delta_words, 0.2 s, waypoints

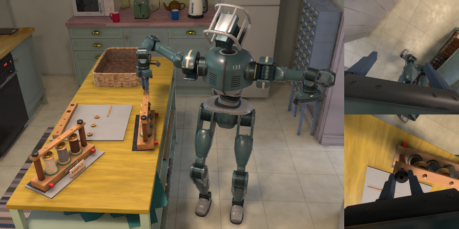R -181 966 1910, 0 100 0, 52 0 -86, 29. L 645 960 1574, 1 100 -1, -98 1 -21, 110. Base. Camera 1179, -1 52 86, 100 3 0

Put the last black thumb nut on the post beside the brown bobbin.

R right 1 down 5 away 1 close 13 B500500500
